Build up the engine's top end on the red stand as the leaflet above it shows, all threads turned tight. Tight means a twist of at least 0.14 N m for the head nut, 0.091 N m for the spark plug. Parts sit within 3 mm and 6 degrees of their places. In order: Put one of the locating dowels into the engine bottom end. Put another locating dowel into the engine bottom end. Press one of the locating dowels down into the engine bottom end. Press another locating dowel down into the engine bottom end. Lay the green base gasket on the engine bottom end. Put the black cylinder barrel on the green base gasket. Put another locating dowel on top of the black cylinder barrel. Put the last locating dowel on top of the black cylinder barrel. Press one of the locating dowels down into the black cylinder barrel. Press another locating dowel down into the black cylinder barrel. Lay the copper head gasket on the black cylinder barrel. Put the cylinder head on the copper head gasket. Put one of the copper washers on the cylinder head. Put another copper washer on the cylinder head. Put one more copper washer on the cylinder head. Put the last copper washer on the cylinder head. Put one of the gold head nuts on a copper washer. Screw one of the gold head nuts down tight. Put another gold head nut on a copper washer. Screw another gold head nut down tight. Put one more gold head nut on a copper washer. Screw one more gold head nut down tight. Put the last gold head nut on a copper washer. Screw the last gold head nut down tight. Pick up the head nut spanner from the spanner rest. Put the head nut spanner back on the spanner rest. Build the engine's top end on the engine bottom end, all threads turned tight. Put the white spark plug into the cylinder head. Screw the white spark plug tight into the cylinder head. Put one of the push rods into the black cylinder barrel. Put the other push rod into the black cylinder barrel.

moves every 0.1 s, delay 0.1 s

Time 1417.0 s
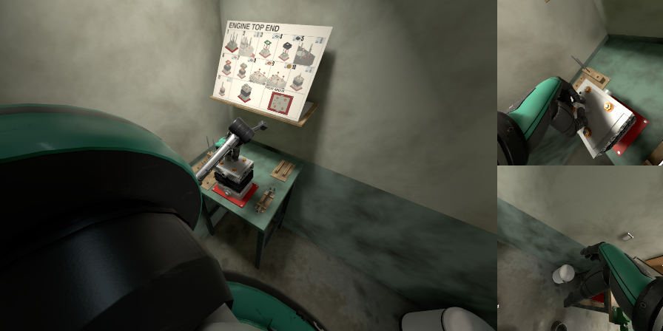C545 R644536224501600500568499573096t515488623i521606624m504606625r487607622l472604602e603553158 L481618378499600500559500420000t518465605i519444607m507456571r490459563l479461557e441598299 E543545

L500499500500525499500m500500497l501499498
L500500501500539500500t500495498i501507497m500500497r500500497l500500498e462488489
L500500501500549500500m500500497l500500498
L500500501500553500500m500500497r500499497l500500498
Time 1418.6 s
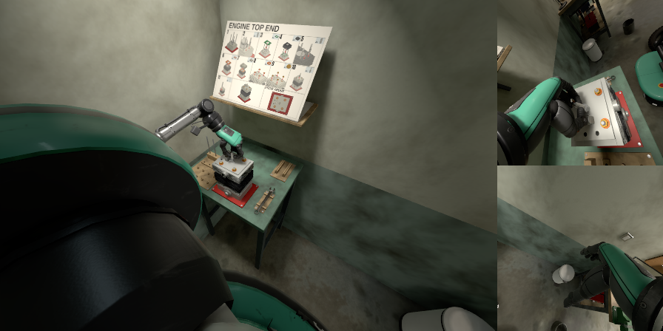C545 R644536224501600500568499573096t515488623i521606624m504606625r487607622l472604602e603553158 L482619379499600499408500540000t518465606i519444608m507455563r490458556l478459551e422571320 E543545

L500500501500529500500
L500500501500515501500
Lt500497498i501505497r500499500l500499500
L499500501t500499500i500501500r500499500l500499500
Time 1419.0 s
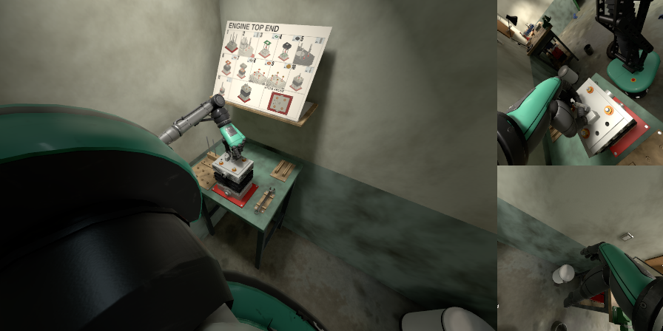C545 R644536224501600500568499573096t515488623i521606624m504606625r487607622l472604602e603553158 L482618379500600499434501575000t518465606i518444608m507455563r490458556l478459551e432569327 E543545

L499500501500500500500t500501500i500499500r500501500l500501500
Lt500502500i500499500r500501500l500501500
Lt500503500i500499499
Lt500503500i500498499
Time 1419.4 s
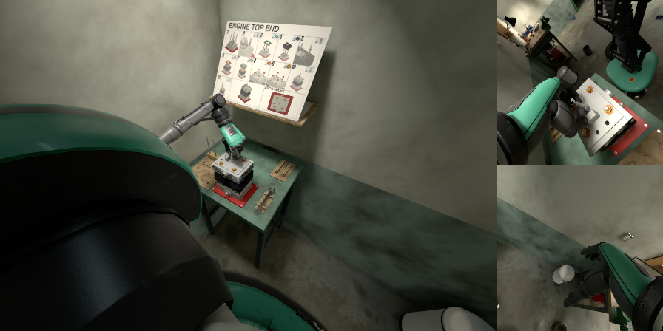C545 R644536224501600500568499573096t515488623i521606624m504606625r487607622l472604602e603553158 L482618379500600499434501575002t518466606i518442609m507455563r490459556l478459551e432569327 E543545

L500500500t499505500i499493499m500501503r500501502l501500501
Lt499502500i499493499m500501507r500499504l501502503
Li500496500m500502507r500501505l501501505
Lm499500506
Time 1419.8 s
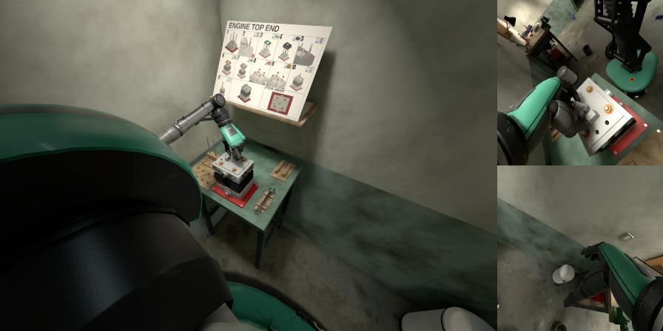C545 R644536224501600500568499573096t515488623i521606624m504606625r487607622l472604602e603553158 L482618379500600499434501575009t517471606i518436608m507456566r490459558l478460552e433569327 E543545

Li500501500m499500504r500500502l500500502
Lm500499503r500500502l500500502
Lm500500502r500500502
Lr500500502l501500502
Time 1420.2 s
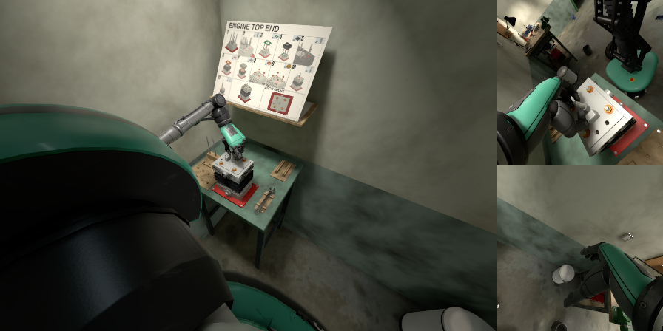C545 R644536224501600500568499573096t515488623i521606624m504606625r487607622l472604602e603553158 L482618379500600499434501575009t517470606i518436608m506456573r490460563l478461557e433569327 E543545

Lr500500502
Lr500500502l500500502
Ll500500501
L500500500500498500500
L500500500500491500500
L499500500500483500500
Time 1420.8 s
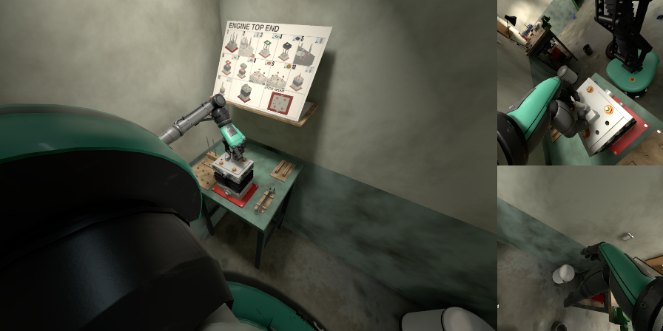C545 R644536224501600500568499573096t515488623i521606624m504606625r487607622l472604602e603553158 L482618379500600499433501574009t517470606i518436608m506457574r490459566l478461559e432569327 E543545

L499500501500473500500
L498499501500467500500
L499499500500464500500e472505477
L499499500500465500500
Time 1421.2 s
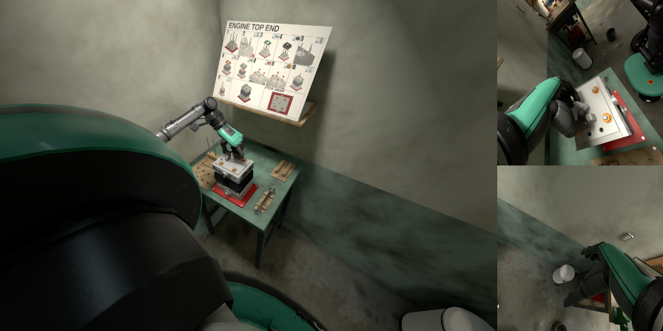C545 R644536224501600500568499573096t515488623i521606624m504606625r487607622l472604602e603553158 L482618379500600499410500543009t517470606i518436608m506457574r490459566l478461559e424570322 E543545

L499500500500472500500
L499500501500480500500
L500500500500490500500
hold
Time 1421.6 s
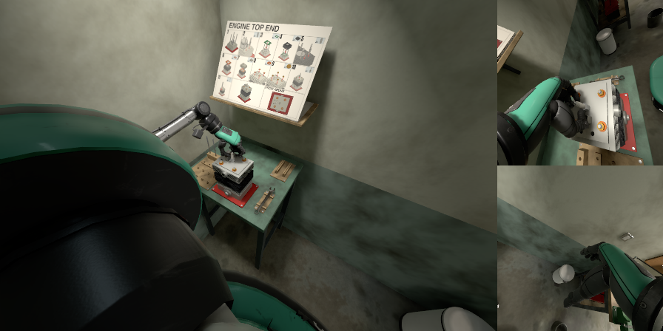C545 R644536224501600500568499573096t515488623i521606624m504606625r487607622l472604602e603553158 L482618379500600499400500507009t517470606i518436608m506457574r490459566l478461559e416572314 E543545

hold
hold
L500500500e505508498
Le512519494
Le519526492
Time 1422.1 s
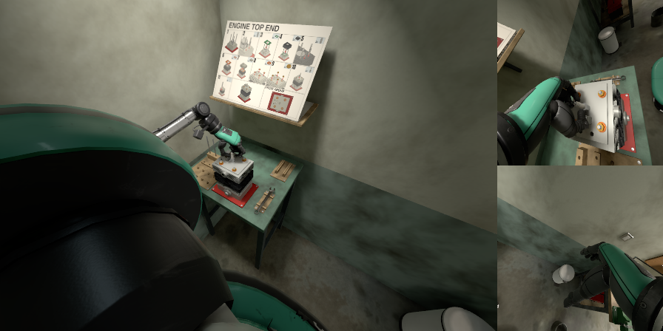C545 R644536224501600500568499573096t515488623i521606624m504606625r487607622l472604602e603553158 L482618379500600499400500507009t517470606i518436608m506457574r490459566l478461559e416573313 E543545

Le522526492
Le524525493
Le522521495
hold
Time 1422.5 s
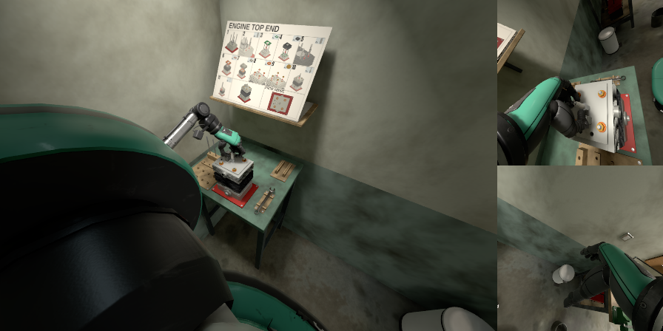C545 R644536224501600500568499573096t515488623i521606624m504606625r487607622l472604602e603553158 L482618379500600499400500507009t517470606i518436608m506457574r490459566l478461559e425584310 E543545

hold
L500499500
hold
hold
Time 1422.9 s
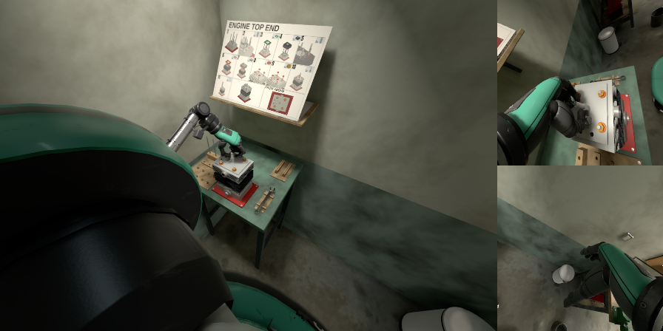C545 R644536224501600500568499573096t515488623i521606624m504606625r487607622l472604602e603553158 L482618379500600499400500507009t517470606i518436608m506457574r490459566l478461559e428586310 E543545

L500500500500489500500
L499500500500477500500
L498500500500463500500e498517470
L498499500501453500500
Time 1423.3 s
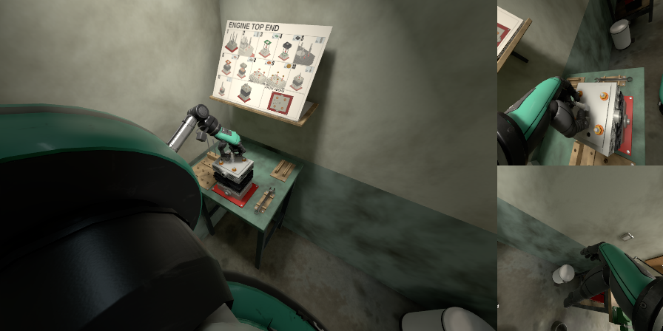C545 R644536224501600500568499573096t515488623i521606624m504606625r487607622l472604602e603553158 L482618379500600499401499486009t517470606i518436608m506457574r490459566l478461559e427588306 E543545

L498500499500448501500
L499500498500447501500e512521468
L499500499500446500500
L500500499501446500500
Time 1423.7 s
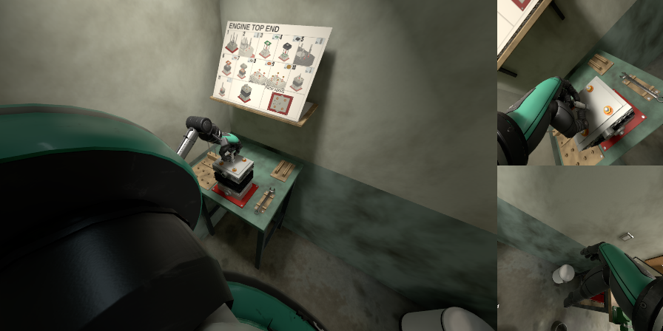C545 R644537224501600500568499573096t515488623i521606624m504606625r487607622l472604602e603553158 L481618379499600499436499423009t517470606i518436608m506457574r490459566l478461559e429596293 E543545

L500500499501447501500
L501499499500447501500
L501500499500446501500
L501500498500448501500
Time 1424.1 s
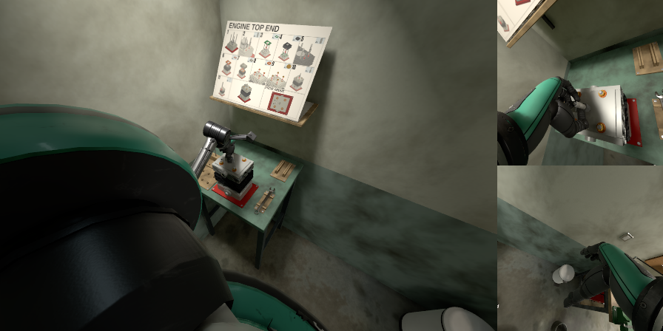C545 R644536224501600500568499573096t515488623i521606624m504606625r487607622l472604602e603553158 L481618379500600499506499400009t517470606i518436608m506457574r490459566l478461559e442603287 E543545

L502500498500457501500e535502511
L502499499500468501500t500498500i500503500
L501500500499482501500t500495500i500505500
L500500500e503498505
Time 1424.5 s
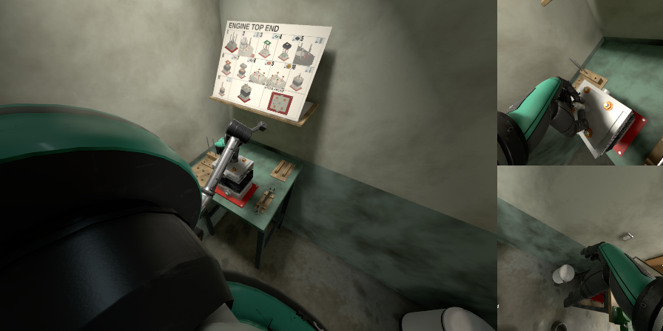C545 R644536224501600500568499573096t515488623i521606624m504606625r487607622l472604602e603553158 L481618378500600500558500419007t517469606i518437608m506457574r490459566l478461559e456605289 E543545

Li500505500
Lt500500501i500505500
Lt500504500i501505500
hold
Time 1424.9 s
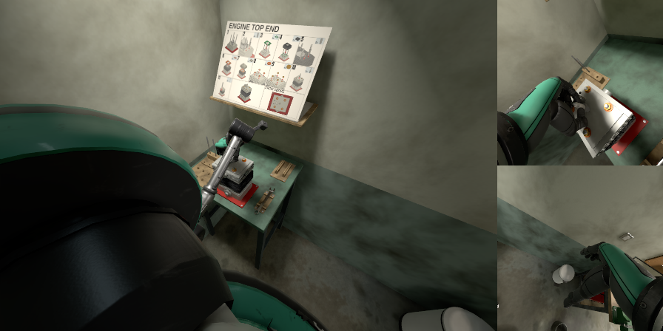C545 R644537224501600500568499573096t515488623i521606624m504606625r487607622l472604602e603553158 L481618378499600499560500420001t517466607i518443608m506457574r490459566l478461559e457604291 E543545

Lt500498498i500502498
Lt501494498i501504497m500500498r500500498l501500498
Lt501493497i501505496m500500497r500500497l501500497
L500499499500502500500t501495498i501505497m500500497r500500497
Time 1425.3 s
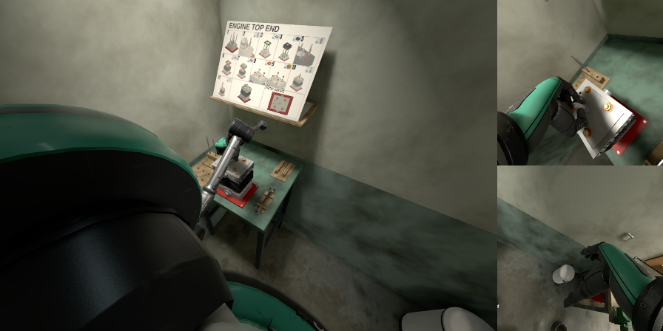C545 R644537224501600500568499573096t515488623i521606624m504606625r487607622l472604602e603553158 L481619378499600499560500420000t518466605i519444607m506457573r490459564l479461558e457604291 E543545

L500499500500511500500t501495498i501506497m500500497r500500497l501500497
L500500500500522500500m500500497r500500497
L500500501500536500500t500495498i501507497m500500497r500500497l500500498
L500500501500547500500m500500497r500500497l500500498
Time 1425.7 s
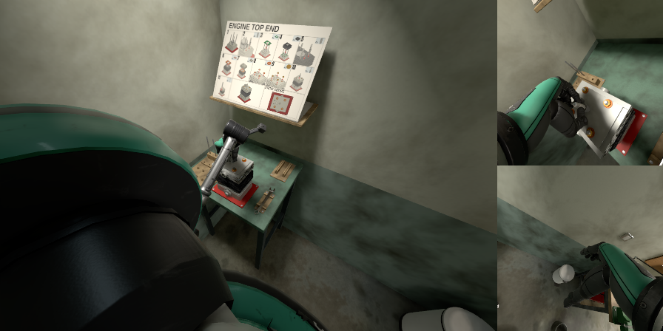C545 R644537224501600500568499573096t515488623i521606624m504606625r487607622l472604602e603553158 L481619378499600499542500409000t518465605i519444608m506457569r490460561l479461555e453605289 E543545

L500500501500553499500
L500500501500554499500m500500497r500499498l500499498
L500500501500554499500
L500500501500554499500
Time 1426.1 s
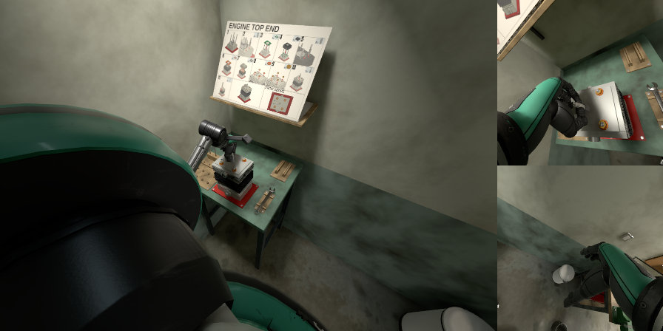C545 R644537224501600500568499573096t515488623i521606624m504606625r487607622l472604602e603553158 L481619379499600499470499405000t518465606i519444608m506457565r490459558l479460552e437601288 E543545

L501500501500554499500m500499498r499499499l500499499
L501500501500554499500
L501500501500555499500
L501500500500555499500r500499499l500499499e499478538
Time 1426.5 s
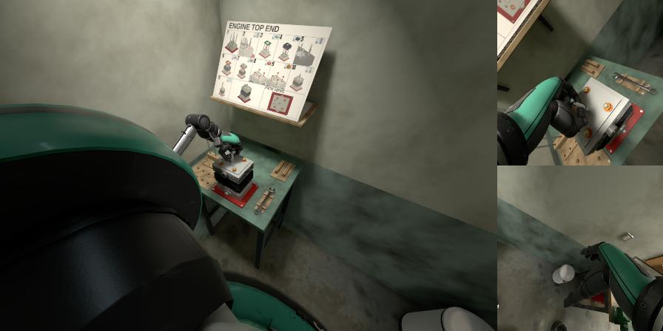C545 R644537224501600500568499573096t515488623i521606624m504606625r487607622l472604602e603553158 L482619379499600499412499452000t518465606i519444608m506456563r490458557l478459551e426593296 E543545

L501500500500554499500
L501500500500554500500
L500500500500554500500
L501500500499552500500
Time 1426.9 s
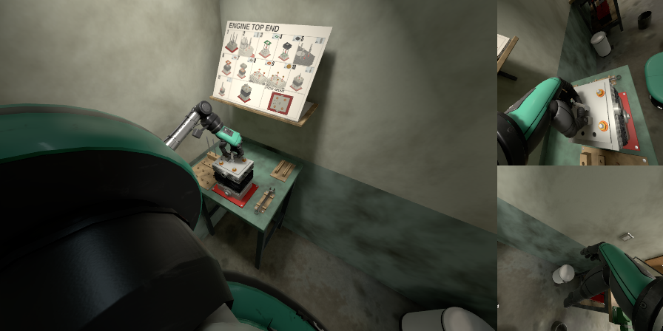C545 R644536224501600500568499573096t515488623i521606624m504606625r487607622l472604602e603553158 L482619379500600500404500527000t518465606i519444608m506456563r490458556l478458551e427583312 E543545

L500500500499544500500e518474532
L500500501500532500500e511476524
L499500501500517500500
Lt499496498i501505497
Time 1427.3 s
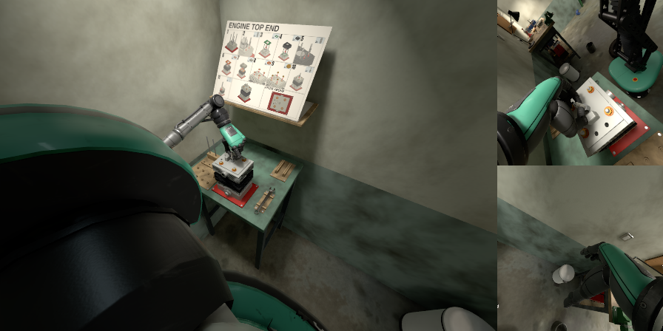C545 R644536224501600500568499573096t515488623i521606624m504606625r487607622l472604602e603553158 L483618379500600499432501574000t518465606i519444608m506456563r490458556l478458551e433573325 E543545

L499500501500501501500t500499499i501502499
Lt500501500i500499500
Lt500502500
Lt500503500i499499499
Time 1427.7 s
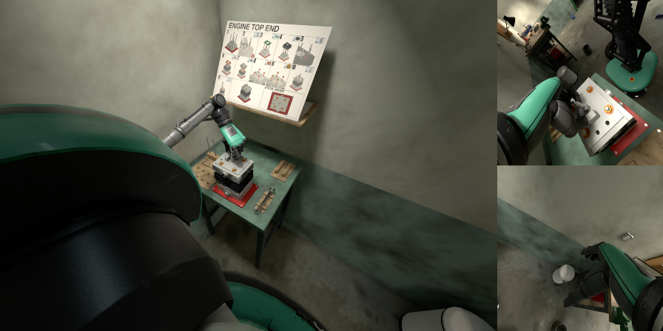C545 R644536224501600500568499573096t515488623i521606624m504606625r487607622l472604602e603553158 L482618379500600499434500575002t518466606i519443609m506456563r490458556l478458551e434572326 E543545

Lt500503500i500498499
Lt500505500i499493499m500500502r500501502l500501501
Lt499502501i499493500m500501506r500503503
Li499496500m500502507r500501506l501502505
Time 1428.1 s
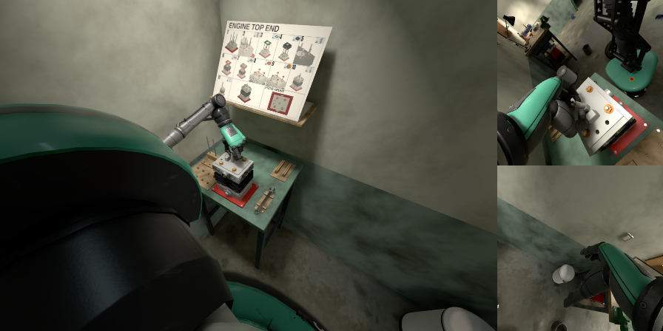C545 R644536224501600500568499573096t515488623i521606624m504606625r487607622l472604602e603553158 L482618379500600499434500575009t518471606i518438608m506456564r490458557l478459551e434572326 E543545

Lm500501507r500501504l501501503
Lm500500505r500500503l501501506
Lr500500502
Li500501500m500499502r500500502l500501504
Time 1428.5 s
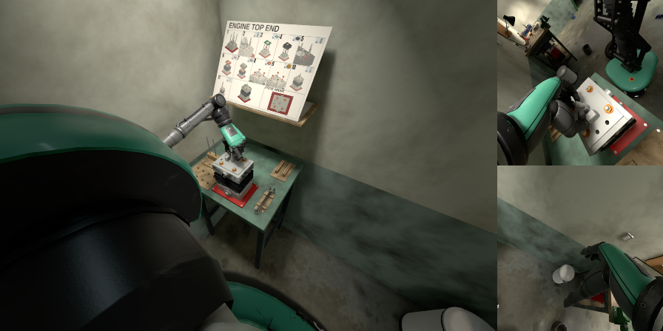C545 R644536224501600500568499573096t515488623i521606624m504606625r487607622l472604602e603553158 L482618379500600499434500575009t517470607i517435608m506457573r490460562l479461557e434572326 E543545

Lr500500502l500500502
Lr500500502
Lr500500502
hold
L500500500500498500500
L499500500500489500500
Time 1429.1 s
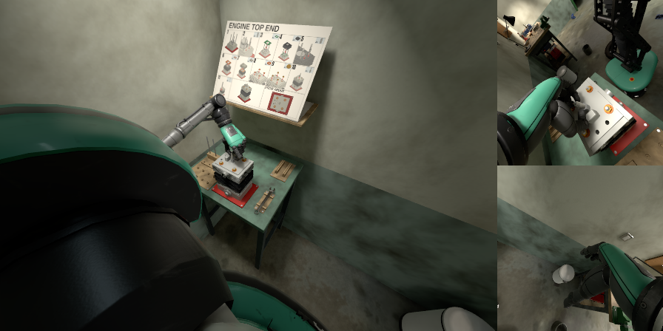C545 R644536224501600500568499573096t515488623i521606624m504606625r487607622l472604602e603553158 L482619379500600499434500575009t517470607i518436608m506456574r490460566l478461560e434572326 E543545

L499500500500478500500
L498500501500464500500
L499500500500453500500
L498499500500447500500
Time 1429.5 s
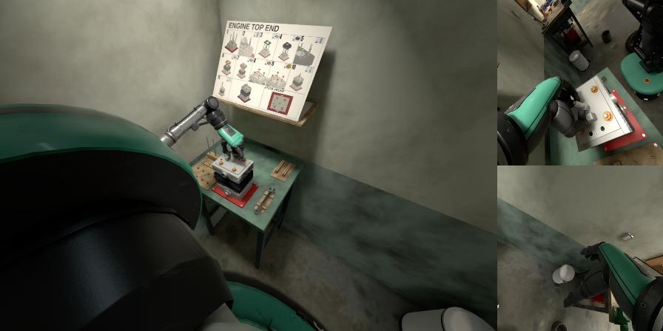C545 R644536224501600500568499573096t515488623i521606624m504606625r487607622l472604602e603553158 L482619379499600499411500546009t517470607i518436608m506456574r490460566l478461560e428574322 E543545

L498499500500446499500
L498499500500446499500
L499500500500446500500
L499500499500446501500e493517467
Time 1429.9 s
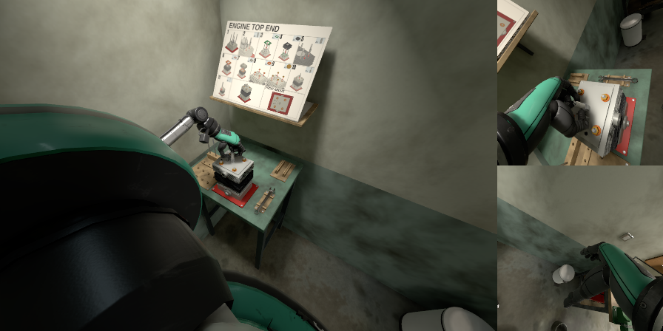C545 R644536224501600500568499573096t515488623i521606624m504606625r487607622l472604602e603553158 L481619379500600499404499472009t517470607i518436608m506456574r490460566l478461560e416579307 E543545

L499500499500446500500
L499500499500446500500
L500501499500446500500e521524485
L501501498500446501500
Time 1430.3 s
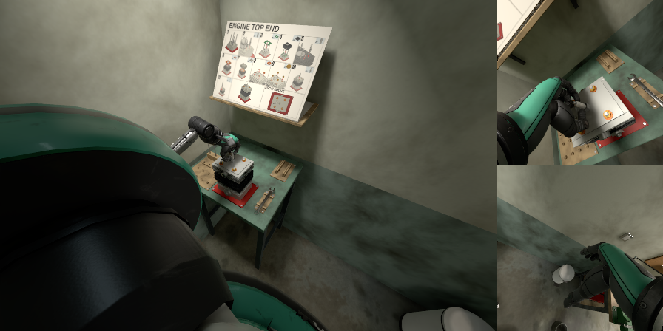C545 R644536224501600500568499573096t515488623i521606624m504606625r487607622l472604602e603553158 L481618379500600499450499413009t517470607i518436608m506456574r490460566l478461560e416586295 E543545

L501500498500446501500
L501500499500446501500
L501500499500447501500
L502500498499456501500
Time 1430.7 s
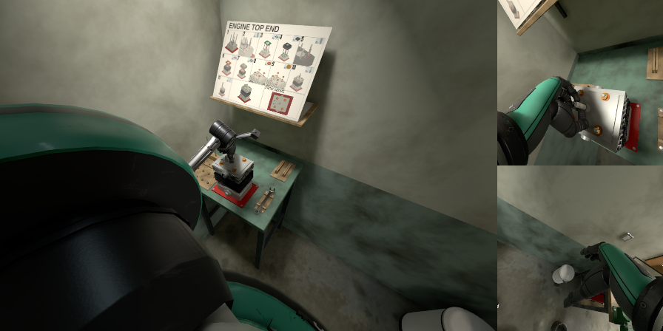C545 R644537224501600500568499573096t515488623i521606624m504606625r487607622l472604602e603553158 L480619378501600500524500403009t517470607i518436608m506456574r490460566l478461560e429596294 E543545

L502500498499468501500t500497500i500503500
L502501499499482502500t500495500i501505500
Li501505500
L500500500i501505500
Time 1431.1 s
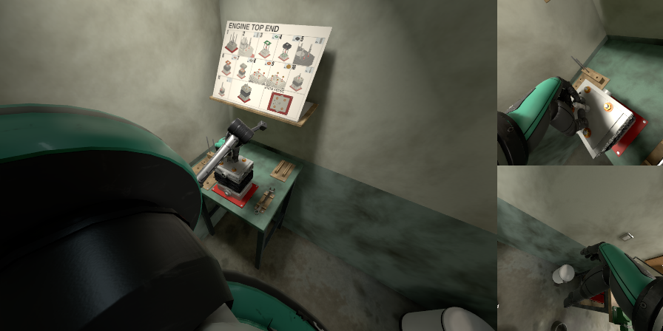C545 R644537224501600500568499573096t515488623i521606624m504606625r487607622l472604602e603553158 L481619378499600500560501420004t517467607i518439608m506456574r490460566l478461560e442600298 E543545

Lt500499500i500505500
Lt500503500i500505500
Lt500501499i500501499
Lt500498498i500502498m500500499r500500499l501500499
Lt501495497i501504497m500500497r500500497l501500497
Lt501494497i501505497
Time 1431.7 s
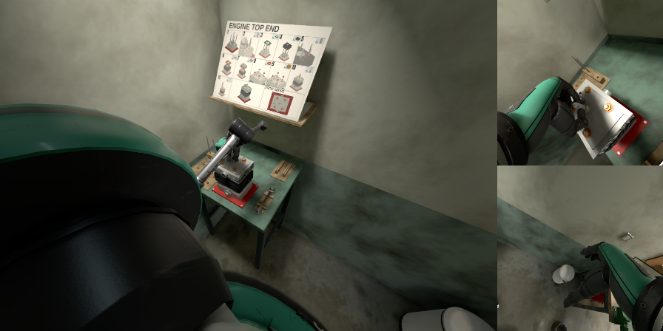C545 R644537224501600500568499573096t515488623i521606624m504606625r487607622l472604602e603553158 L481619378499600500560501420002t517467606i519444608m506456574r490460566l479461559e443599298 E543545

L500499499500502499500i501506497m500500497r500500497l501500497
L500499500500511499500t500495498m500500497r500500497
L500499500500522500500m500500497l500500498e477495495
L500500501500536500500m500500497r500500497l500500498
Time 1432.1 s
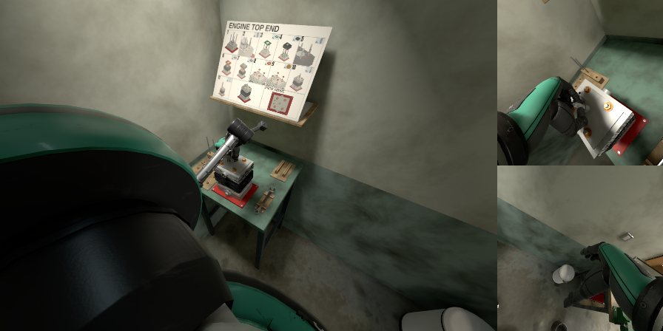C545 R644537224501600500568499573096t515488623i521606624m504606625r487607622l472604602e603553158 L481619378499600500555500416000t518465606i519444607m507456570r490460562l479461556e441599297 E543545

L500500501500547500500m500500497l500500498
L500500501500553500500i501506497m500500497r500499497l500499498
L500500501500554500500
L500500501500554499500m500499497l500499498
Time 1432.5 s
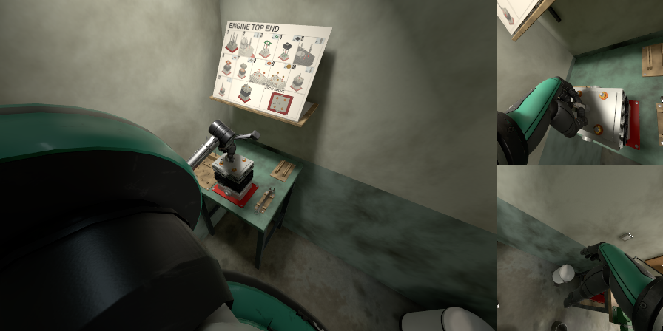C545 R644536224501600500568499573096t515488623i521606624m504606625r487607622l472604602e603553158 L481619379499600499498499400000t518465606i519444608m507456566r490460559l479460553e426594294 E543545

L500500501500554499500
L500500501500554499500r500499499l500499499
L500500501500554499500e490476524
L501500501500554499500
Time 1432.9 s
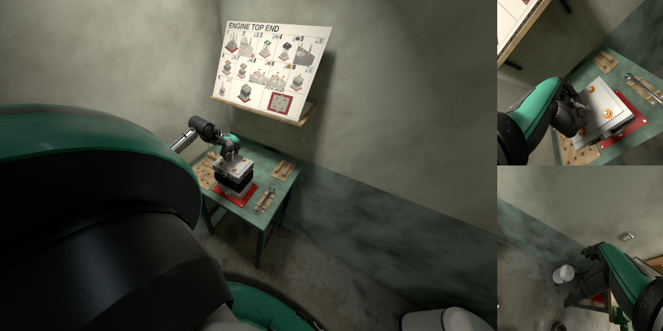C545 R644536224501600500568499573096t515488623i521606624m504606625r487607622l472604602e603553158 L481619379499600500429499430001t518465606i519444608m507455563r490459557l478459551e414584297 E543545

L501500500500555499500r499499499
L501500500499555500500e517483538
L501500500499554500500
L500500500500554500500
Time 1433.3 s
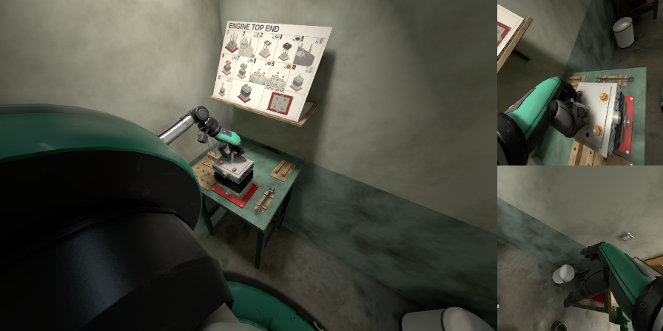C545 R644536224501600500568499573096t515488623i521606624m504606625r487607622l472604602e603553158 L482619379499600500400499499001t518465606i519444608m507455563r490458556l478458551e416576311 E543545

L500500500500553499500
L500499500499544500500
L500499501499532500500
L499499501500518501500
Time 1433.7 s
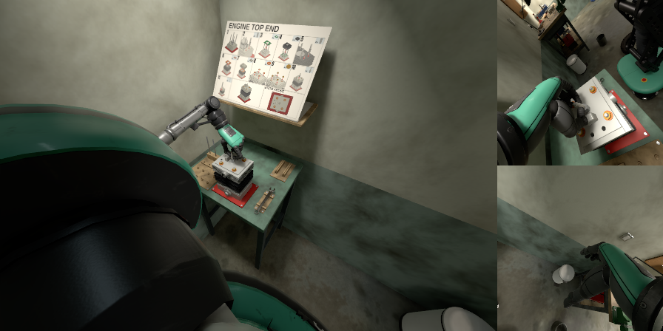C545 R644536224501600500568499573096t515488623i521606624m504606625r487607622l472604602e603553158 L482619379500600499423501564001t518465606i519444608m507455563r490458556l478458551e429571325 E543545

Lt499497498i501505497r500499500
Lt500499500i500502499
Lt500501500i500500499r500501500
Lt501502500i500499500r500501500
